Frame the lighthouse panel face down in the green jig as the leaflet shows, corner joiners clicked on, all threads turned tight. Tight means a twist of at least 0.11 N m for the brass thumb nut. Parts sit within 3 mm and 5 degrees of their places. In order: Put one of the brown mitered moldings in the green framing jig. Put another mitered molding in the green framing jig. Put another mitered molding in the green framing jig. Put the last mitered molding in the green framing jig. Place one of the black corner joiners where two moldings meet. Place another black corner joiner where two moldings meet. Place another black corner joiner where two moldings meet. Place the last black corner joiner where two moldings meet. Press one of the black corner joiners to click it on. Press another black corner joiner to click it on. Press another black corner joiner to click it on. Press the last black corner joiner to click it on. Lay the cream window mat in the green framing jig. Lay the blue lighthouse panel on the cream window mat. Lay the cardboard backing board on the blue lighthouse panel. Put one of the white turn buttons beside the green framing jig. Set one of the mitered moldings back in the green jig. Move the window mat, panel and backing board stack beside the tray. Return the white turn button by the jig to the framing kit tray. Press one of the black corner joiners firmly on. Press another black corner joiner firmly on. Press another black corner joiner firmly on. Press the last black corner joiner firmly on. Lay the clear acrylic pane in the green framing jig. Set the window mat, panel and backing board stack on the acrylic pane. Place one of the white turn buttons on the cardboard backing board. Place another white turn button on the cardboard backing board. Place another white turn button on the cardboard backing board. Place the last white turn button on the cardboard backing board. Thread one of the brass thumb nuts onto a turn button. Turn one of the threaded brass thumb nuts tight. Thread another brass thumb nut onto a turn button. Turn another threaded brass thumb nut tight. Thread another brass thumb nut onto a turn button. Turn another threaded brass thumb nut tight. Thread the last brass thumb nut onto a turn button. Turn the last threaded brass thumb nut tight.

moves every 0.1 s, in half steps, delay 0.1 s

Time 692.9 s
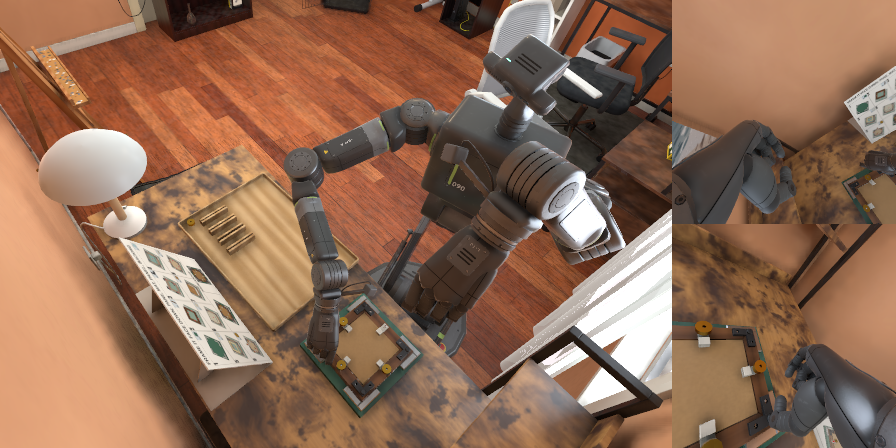C554 R509765343500600499488499401016t517525607i517569608m507543574r490540566l479539560e491704445 L540634312500600500575500566006t517468606i518438608m506457574r490459566l478461559e615636347

R420500579501536498500
R422500580503536500500
R420496579502538501500
R422498578500538500500
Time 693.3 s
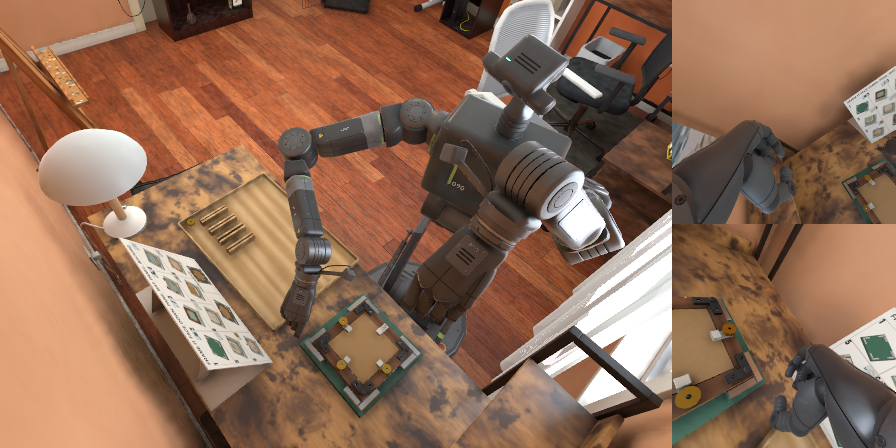C554 R493765359500600500463500407016t517525607i517569608m507543574r490540566l479539560e488702460 L540634312500600500575500566006t517468606i518438608m506457574r490459566l478461559e616636347

R419498581500538500500
R419498581500538500500
R419496581502538501500e500478558
R420498579502538501500e501476554
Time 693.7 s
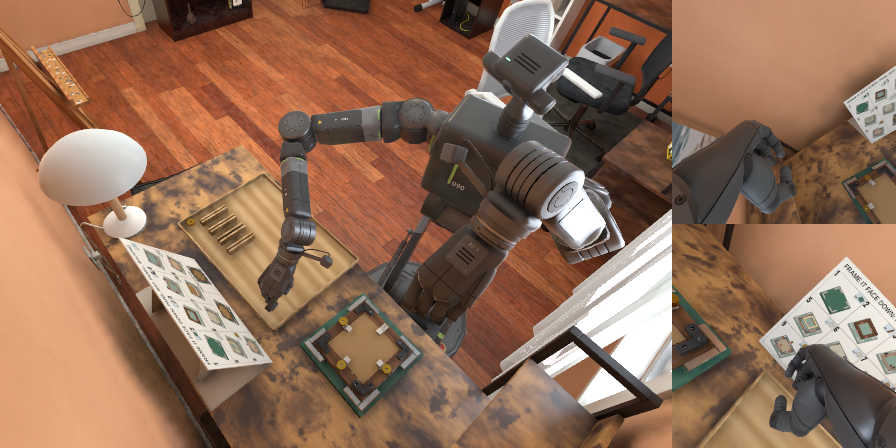C554 R478765373500600500442500418016t517525607i517569608m507543574r490540566l479539560e488700471 L540634312500600500575500566006t517468606i518438608m506457574r490459566l478461559e616636347

R422496578500536500500
R420498579500536500500
R418496579500538500500
R419498581500538500500
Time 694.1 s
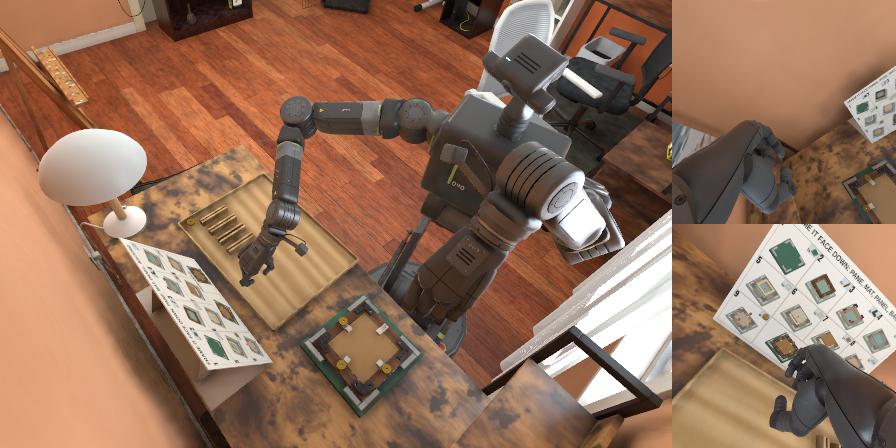C554 R459765391500600500421500438016t517525607i517569608m507543574r490540566l479539560e489695484 L540634312500600500575500566006t517468606i518438608m506457574r490459566l478461559e616636347

R419498581502538501500
R419498581502538501500
R420496579500538500500
R419496581500538500500
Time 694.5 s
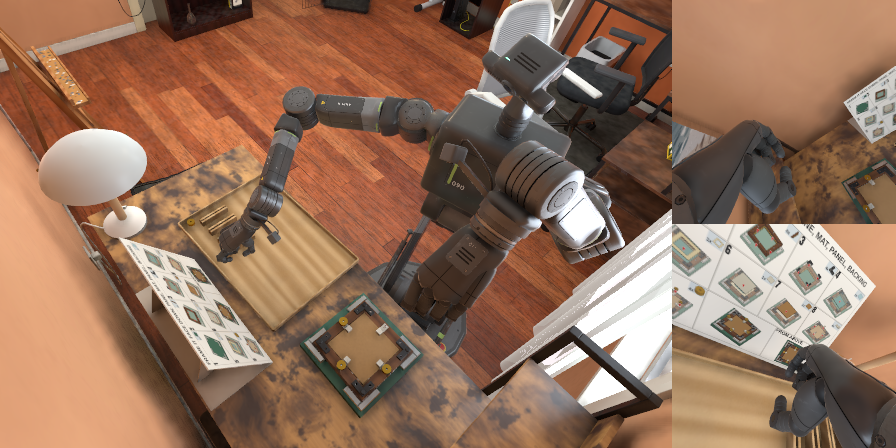C554 R443765407500600500408500461016t517525607i517569608m507543574r490540566l479539560e490693490 L540634312500600500575500566006t517468606i518438608m506457574r490459566l478461559e616636347

R419496581502538501500
R419496581502538501500e500490506
R419496581500538500500
R420496579500538500500
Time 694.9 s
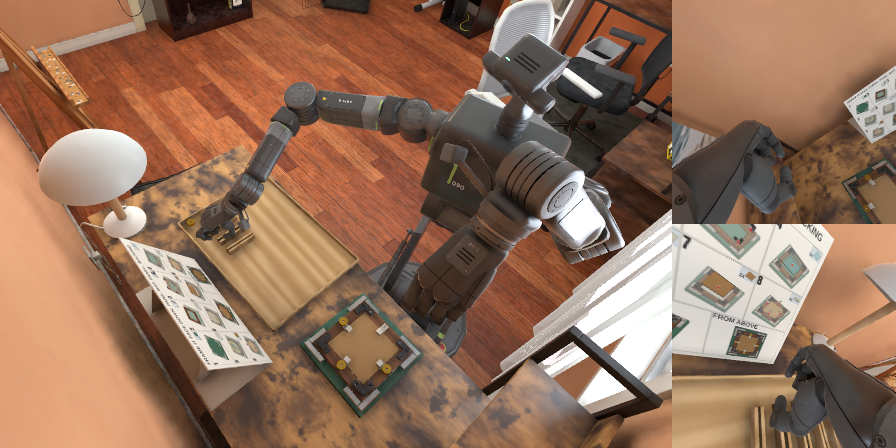C554 R426765424500600500401500486016t517525607i517569608m507543574r490540566l479539560e490691491 L540634312500600500575500566006t517468606i518438608m506457574r490459566l478461559e616636347

R419498581502538501500
R419498581502538501500
R423506576500536503500
R430522571500534503500
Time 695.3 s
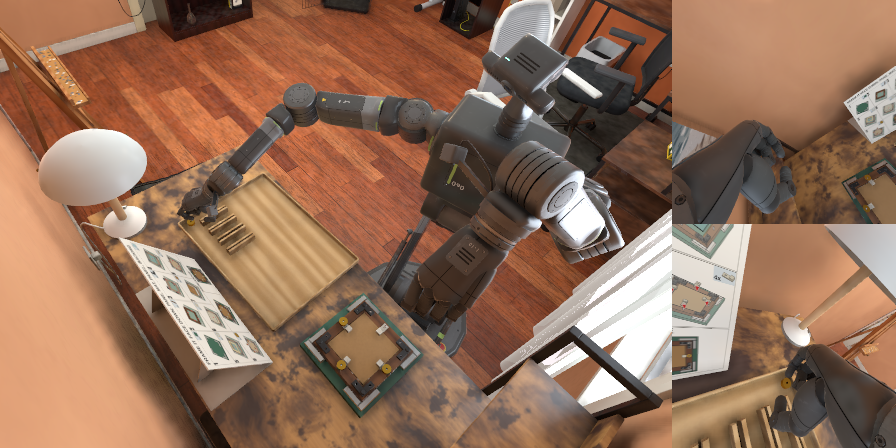C554 R409765440501600500401501513016t517525607i517569608m507543574r490540566l479539560e489693488 L540634312500600500575500566006t517468606i518438608m506457574r490459566l478461559e616636347

R450544552500526500500
R475562529
R493558508
R503534500
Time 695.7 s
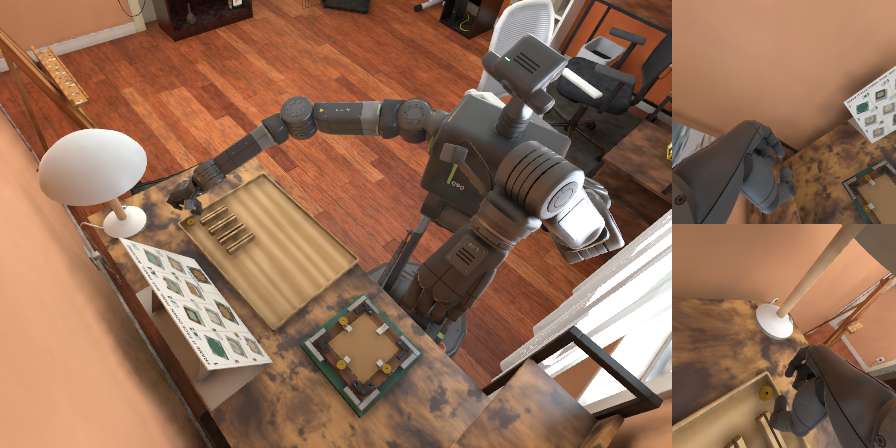C554 R400775449501600500404501528016t517525607i517569608m507543574r490540566l479539560e489700479 L540634312500600500575500566006t517468606i518438608m506457574r490459566l478461559e616636347

R503506500500500503500
R504496501
hold
hold
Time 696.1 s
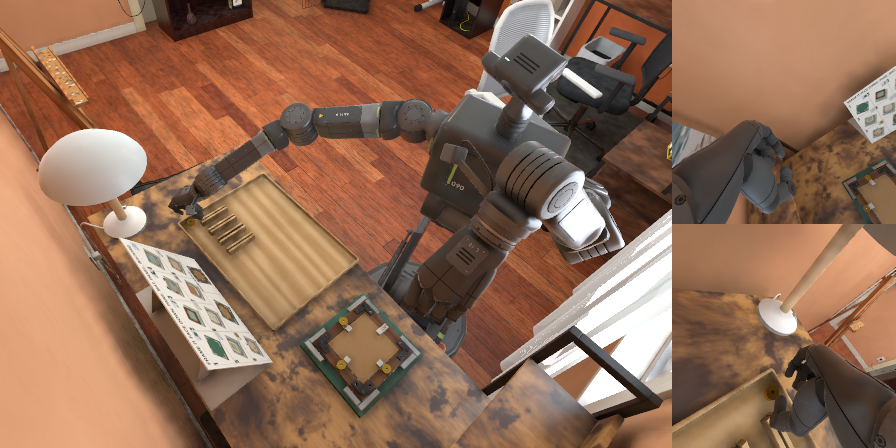C554 R400778449500600500404500528016t517525607i517569608m507543574r490540566l479539560e489701479 L541634312500600500575500566006t517468606i518438608m506457574r490459566l478461559e616636347

R506502500500512500500
R506508500500526500500
R507512498500534500500
R508514499500538500500
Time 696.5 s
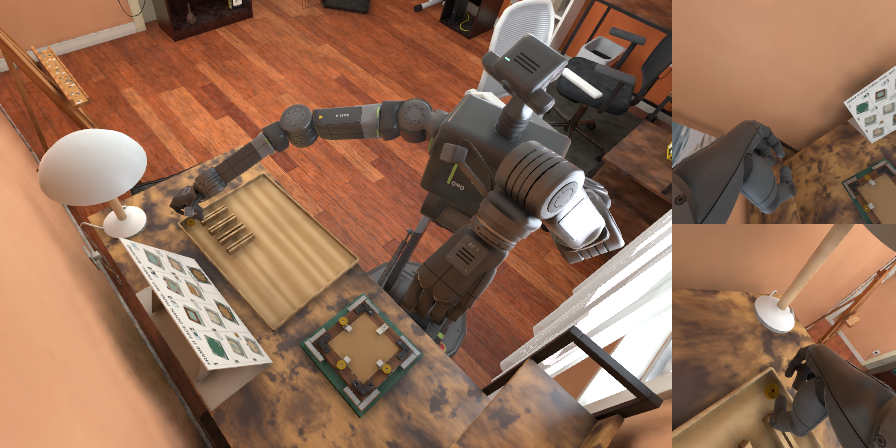C554 R401779449500600500406500535016t517525607i517569608m507543574r490540566l479539560e489702477 L540634312500600500575500566006t517468606i518438608m506457574r490459566l478461559e616636347

R508512499500538500500
R508510499502534501500
R506512500502522501500
R506516500500512500500
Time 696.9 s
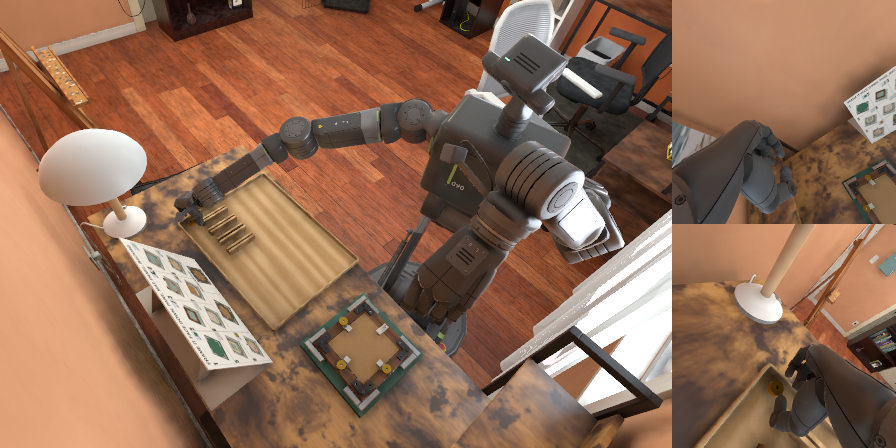C554 R402782449500600500419500559016t517525607i517569608m507543574r490540566l479539560e489706466 L540634312500600500575500566006t517468606i518438608m506457574r490459566l478461559e616636347

R507514498
R510508495
R514502491
R515498489e499492504
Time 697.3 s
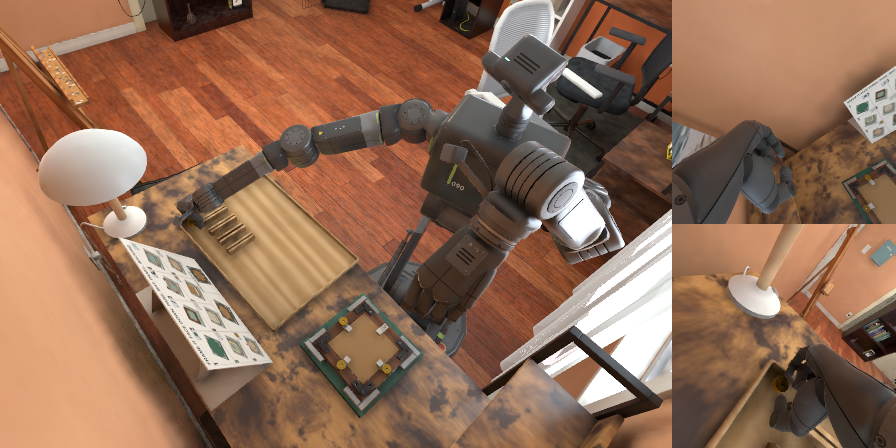C554 R403785448500600500421500562016t517525607i517569608m507543574r490540566l479539560e490707464 L540634312500600500575500566006t517468606i518438608m506457574r490459566l478461559e616636347

R515496489
R515496489
R516496488
R515496489
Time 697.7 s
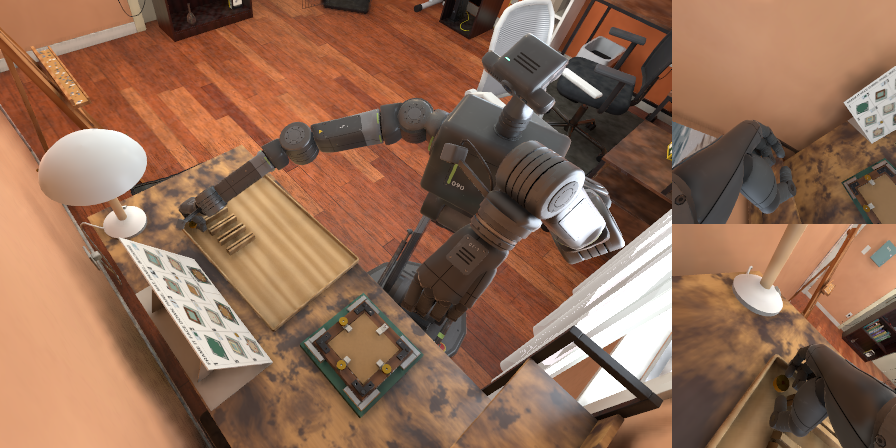C554 R405786446500600500421500562016t517525607i517569608m507543574r490540566l479539560e489706465 L540634312500600500575500566006t517468606i518438608m506457574r490459566l478461559e616636347

R516496488
R515496489
R511496494
hold
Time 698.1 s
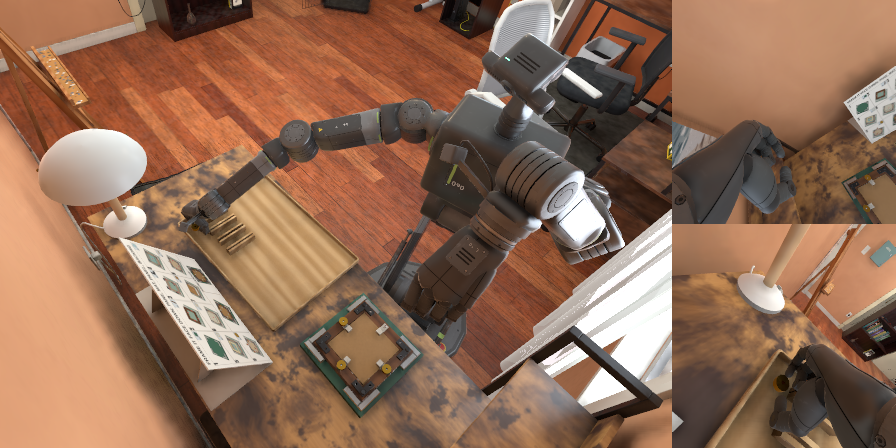C554 R407786443500600500421500562016t517525607i517569608m507543574r490540566l479539560e489705467 L540634312500600500575500566006t517468606i518438608m506457574r490459566l478461559e616636347

hold
hold
R503496500
R504496498
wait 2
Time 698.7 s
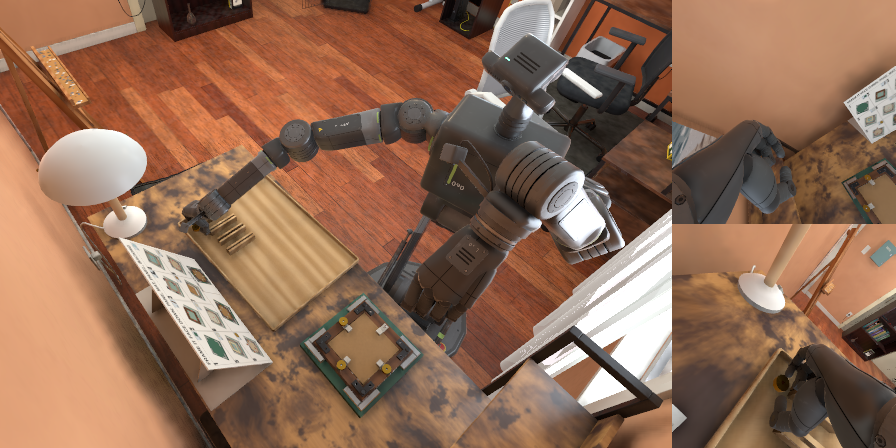C554 R407786443500600500421500562016t517525607i517569608m507543574r490540566l479539560e489705467 L540634312500600500575500566006t517468606i518438608m506457574r490459566l478461559e616636347

hold
R499496502500496500500t500497500i500502500
R495498503500494500500
R495502506
R499506504500498500500
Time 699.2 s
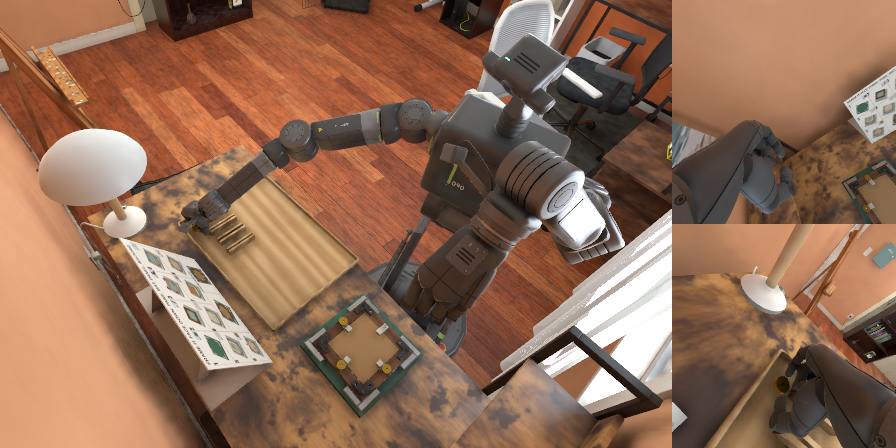C554 R406786443500600500420500560019t517523607i517571608m507543574r490540566l479539560e489706466 L540634312500600500575500566006t517468606i518438608m506457574r490459566l478461559e616636347

R502510501
R503510500
R504506501
R503500503
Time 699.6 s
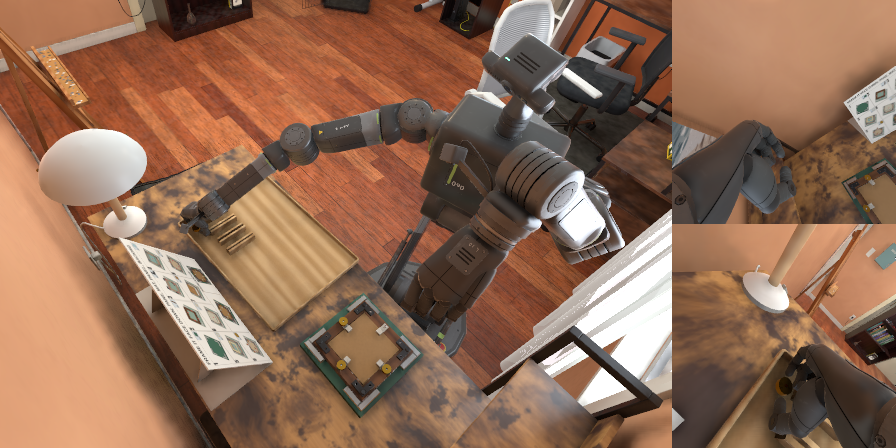C554 R406788443500600500419500559020t517522607i517571608m507543574r490540566l479539560e490707465 L540634312500600500575500566006t517468606i518438608m506457574r490459566l478461559e616636347

hold
Rt500503500i500497500
Rt500505500i500495500
Ri500495500
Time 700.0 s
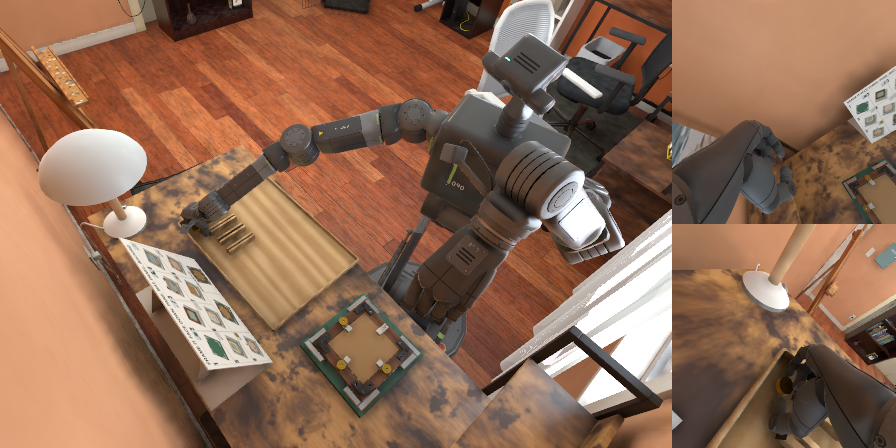C554 R406789444500600500420500559019t517523607i517571608m507543574r490540566l479539560e490707465 L540634312500600500575500566006t517468606i518438608m506457574r490459566l478461559e616636347

Ri501495500
R503496500t501502500i501495500
Ri501495500
Rt500499499i500499499
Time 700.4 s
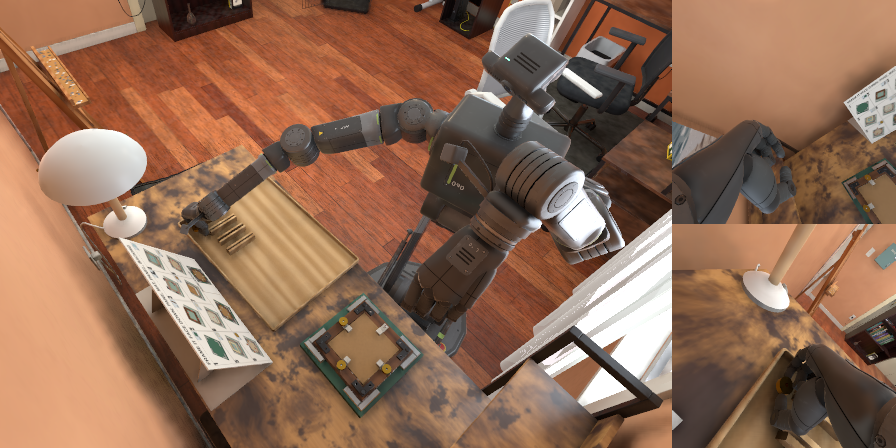C554 R406789443500600500420500559011t517527607i518564608m507543574r490540566l479539560e490707465 L540634312500600500575500566006t517468606i518438608m506457574r490459566l478461559e616636347

Rt500502498i500497498m500500499r500500498l500501498
Rt500505497i501495497m500500497r500500497l500500497
Rr500500497l501500497
Rt500506498i501493497m500500497r500500497l501501497
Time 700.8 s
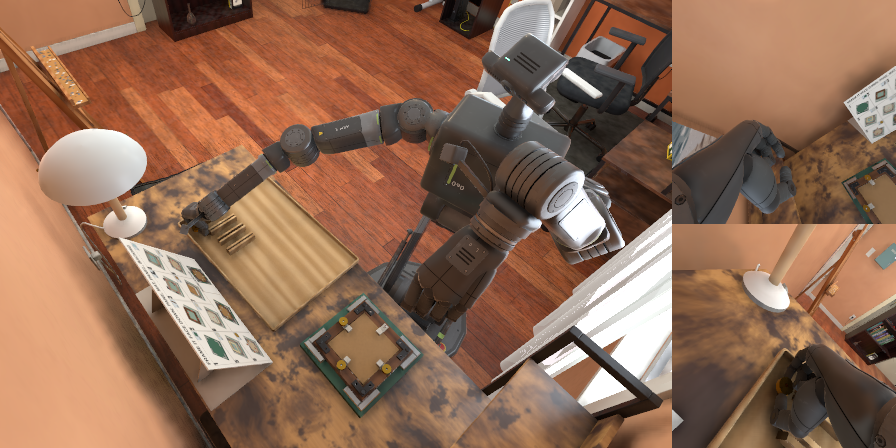C554 R406789443500600500419500559010t517528606i518563608m507543572r490540564l479539557e490708464 L540634312500600500575500566006t517468606i518438608m506457574r490459566l478461559e616636347

Rt500505499m500500497r500500497l501501498
Rm500500497r500500497l500500498
Rm500500497r500500497l500500498
hold
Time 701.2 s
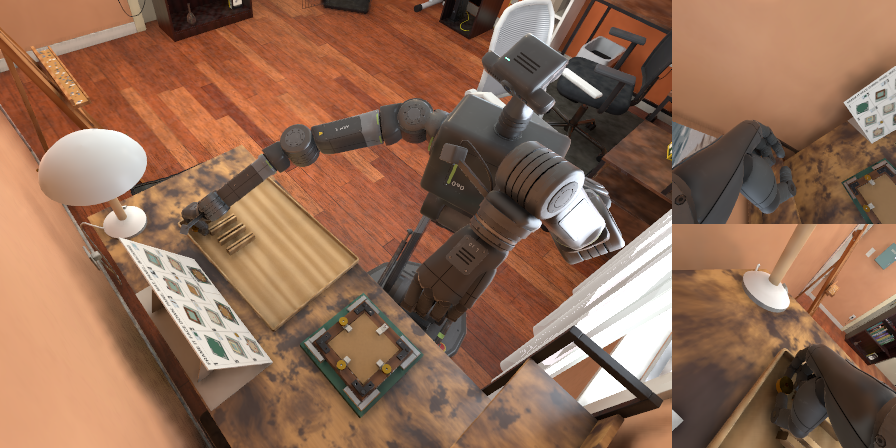C554 R406789443500600500419500559009t517529606i518563608m507543568r490540561l479540555e490708464 L540634312500600500575500566006t517468606i518438608m506457574r490459566l478461559e616636347

Rm500500497r500501497l500501498
R503480500
R503452500
R507430498500496500500m500501498r500501499l500501499
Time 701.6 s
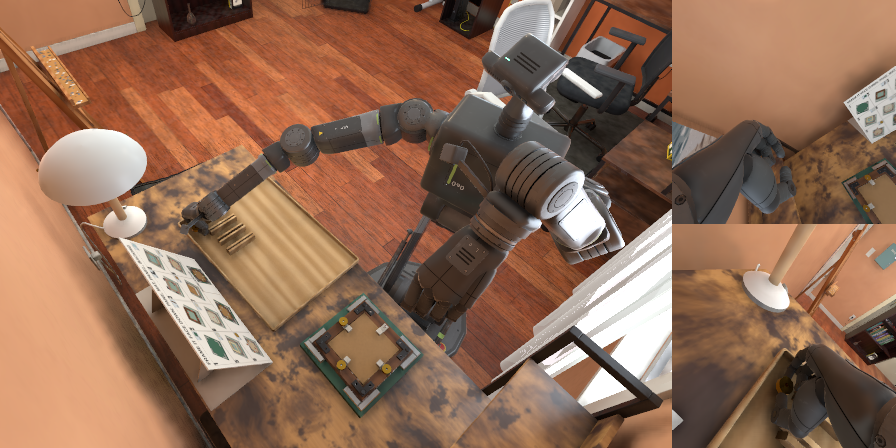C554 R406787443500600500419500559009t517529607i518563608m507543565r490541557l479541552e489705467 L540634312500600500575500566006t517468606i518438608m506457574r490459566l478461559e616636347

R519428493500488500500
R534444485500480500500
R548470475500470500500m500501499r499501499
R559490469500462500500
